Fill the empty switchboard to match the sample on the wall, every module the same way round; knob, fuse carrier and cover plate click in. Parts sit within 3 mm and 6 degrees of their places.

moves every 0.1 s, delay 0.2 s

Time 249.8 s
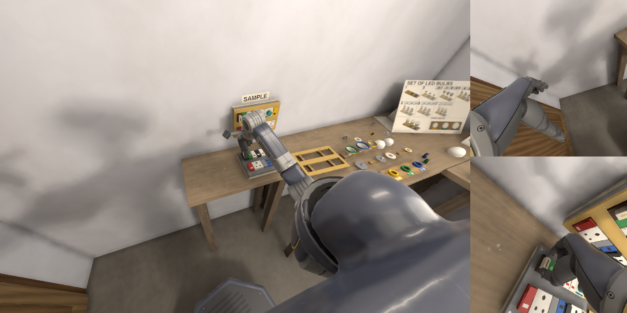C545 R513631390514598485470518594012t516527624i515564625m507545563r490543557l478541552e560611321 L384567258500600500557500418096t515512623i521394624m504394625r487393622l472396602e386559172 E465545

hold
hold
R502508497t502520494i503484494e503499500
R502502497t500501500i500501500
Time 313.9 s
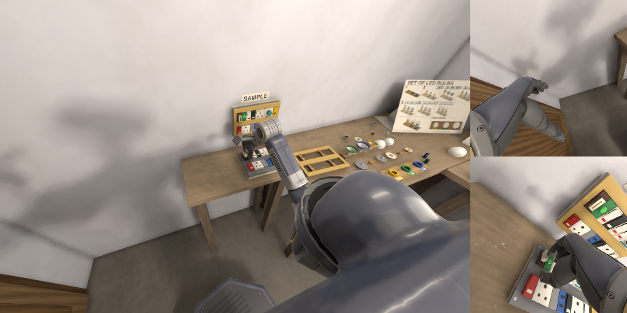C545 R515626383500600500466500594023t515520624i515574626m506543574r490540566l479539560e562620308 L384567257500600500557500418096t515512623i521394624m504394625r487393622l472396602e386559172 E465545

R503503498
R502504497
R501503497
R501504496
R502505496m500500501
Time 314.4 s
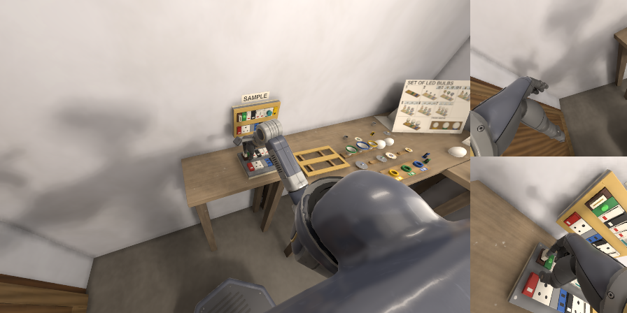C545 R516627383500600500466500594023t515520624i515574626m506543574r490540566l479539560e562621307 L384567257500600500557500418096t515512623i521394624m504394625r487393622l472396602e386559172 E465545

R502507496i500496499
R502509496
Ri501493499
R502508498498501499500i501491500
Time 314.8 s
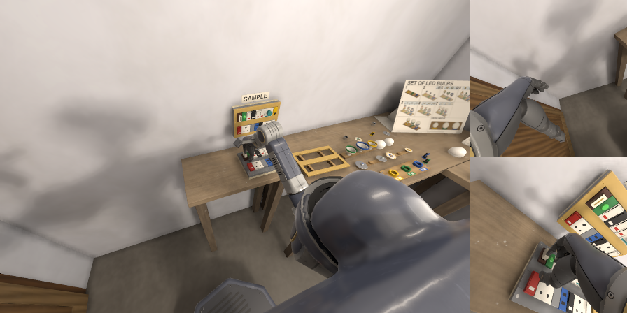C545 R516627382499600501466498594025t515520624i514578626m506543574r490540566l479539560e562622305 L384567258500600500557500418096t515512623i521394624m504394625r487393622l472396602e387559172 E465545

Ri501490500
Ri501489500
Ri501488499
R503509497i502488499
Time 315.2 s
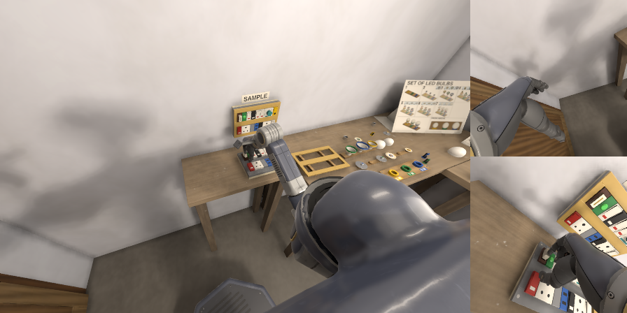C545 R516628382499600503467497594025t515520624i514578626m506543574r490540566l479539560e561623304 L384567258500600500557500418096t515512623i521394624m504394625r487393622l472396602e387559172 E465545

R504511495i502487499
R504512494i502486498
R504513494i502484498
Ri502482498
R503513496i502480497
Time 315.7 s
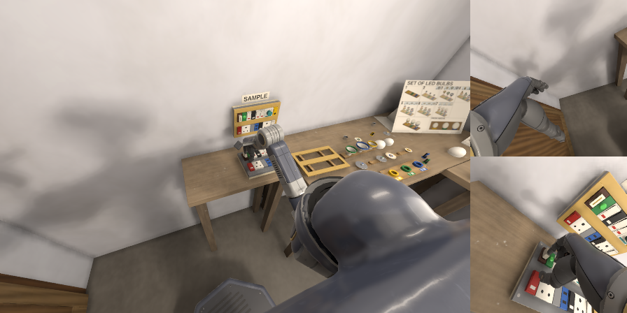C545 R517628381499600504467496594026t515520624i515580626m506543574r490540566l479539560e561623303 L384567258500600500557500418096t515512623i521394624m504394625r487393622l472396602e387559172 E465545

Ri502479497
Ri502477497
Ri502476496
Ri503475496
Ri503474495
Ri503473495
Ri503472494
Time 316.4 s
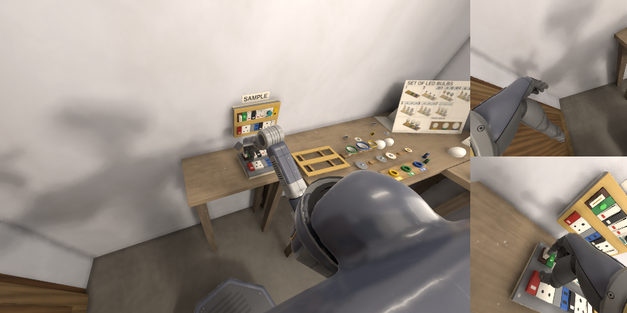C545 R517628381498600505467495594026t515520624i514580626m506543574r490540566l479539560e561624302 L384567258500600500557500418096t515512623i521394624m504394625r487393622l472396602e387559172 E465545

Ri504471494
Ri504470494
R503511496i505469493
R501509497i504468493
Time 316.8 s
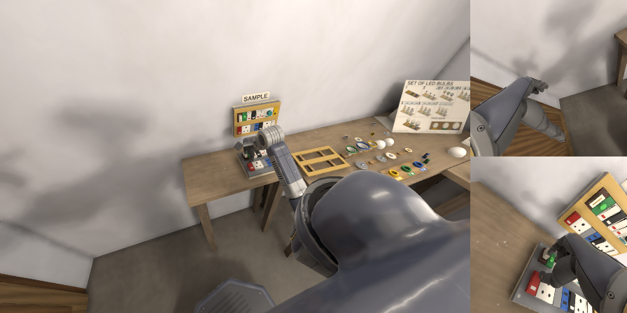C545 R517628381498600505467495594026t515520624i514579626m506543574r490540566l479539560e562624302 L384567258500600500557500418096t515512623i521394624m504394625r487393622l472396602e387559172 E465545

R500508496
R499504498i501492498
R499501498i498517505
R500501498i497523506
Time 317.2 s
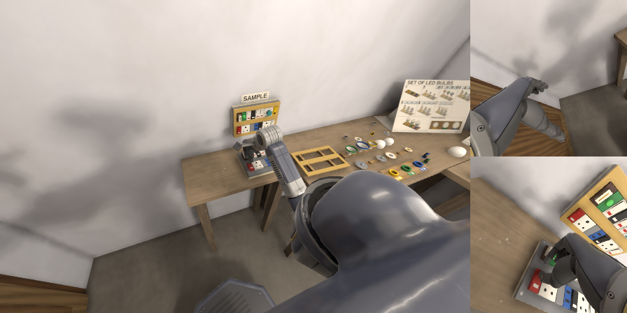C545 R516630380500600501467499594010t515520624i518548619m506543574r490540566l479539560e561623302 L384567257500600500557500418096t515512623i521394624m504394625r487393622l472396602e386559172 E465545

R501502499i497520504
R503503500i499510501
Ri499508501
R502503500i499509501
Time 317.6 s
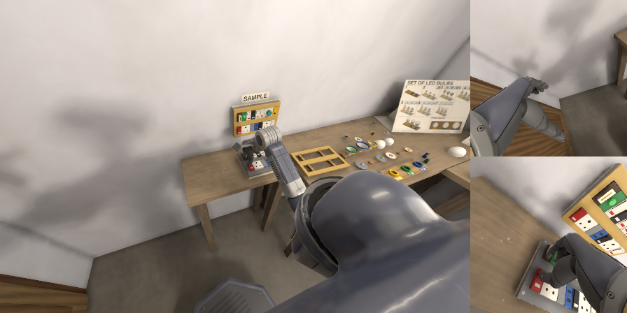C545 R516631380500600500467500594019t515521624i516567625m506543575r490540566l479539560e561624302 L384567257500600500557500418096t515512623i521394624m504394625r487393622l472396602e386559172 E465545

Ri498509501
Ri498510501
Ri498511501
R502500500i498512501
R502497498i498513501
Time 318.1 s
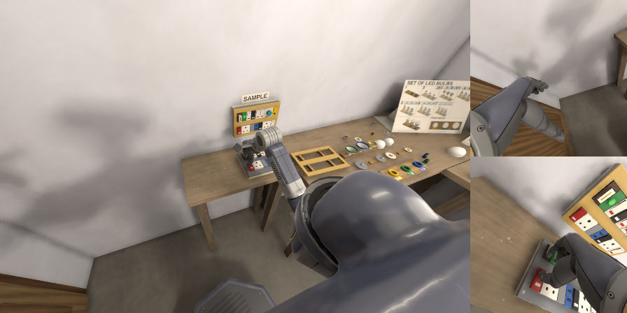C545 R516631380500600501467499594020t515520624i516568625m506543575r490540566l479539560e561624302 L384567258500600500557500418096t515512623i521394624m504394625r487393622l472396602e386559172 E465545

R502493496i499506500
R502491496i500501500
R502489497i500496500
R501488499i501494500
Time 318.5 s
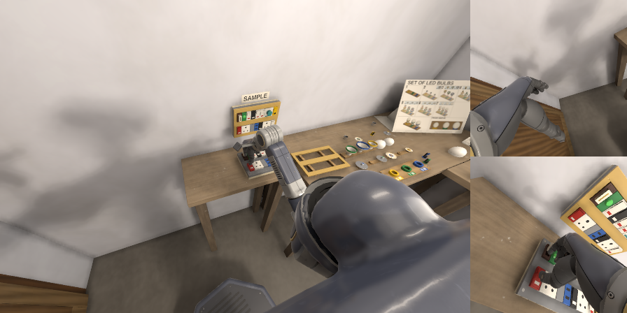C545 R516629378500600500467500594026t515520624i514580625m506543575r490540566l479539560e561624302 L384567258500600500557500418096t515512623i521394624m504394625r487393622l472396602e386559172 E465545

R501490501
R501493502i501496500
R501496501
hold
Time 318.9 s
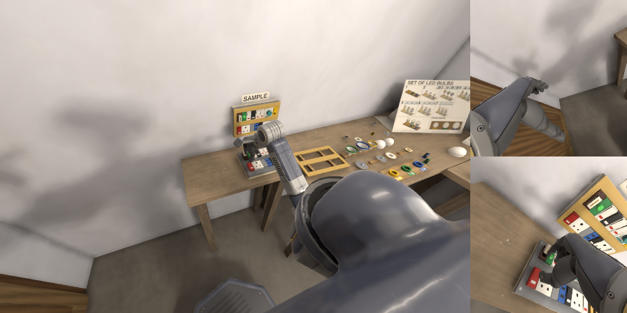C545 R517624379500600500467500594024t515520624i515575625m506543574r490540566l479539560e561622305 L384567257500600500557500418096t515512623i521394624m504394625r487393622l472396602e386559172 E465545

hold
R498498506t501497500i500503500
R496497513t500497500
R496497515
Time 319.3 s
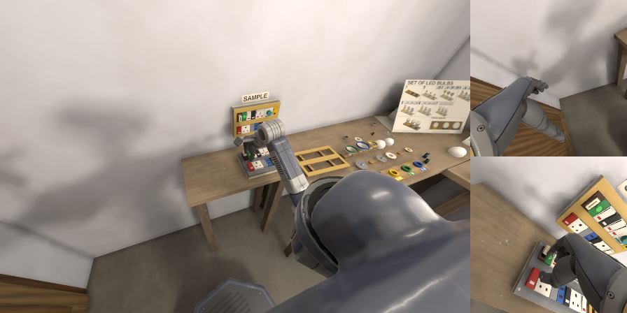C545 R517624379500600500467500594023t515520624i515573626m506543574r490540566l479539560e562621306 L384567257500600500557500418096t515512623i521394624m504394625r487393622l472396602e386559172 E465545

R497499513e502492511
R498499507
R500499502
hold
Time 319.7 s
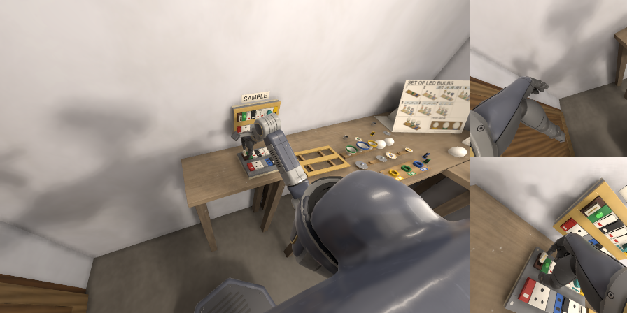C545 R515623385500600500467500594027t515518624i515576626m506543574r490540566l479539560e562618311 L384567257500600500557500418096t515512623i521394624m504394625r487393622l472396602e386559172 E465545

hold
hold
R501500499502495500500t500509500i500491500
R500499500504489499500t500503500i500497500
R500499500505483498500t501508499i501492499m500500498r500500499l500500499
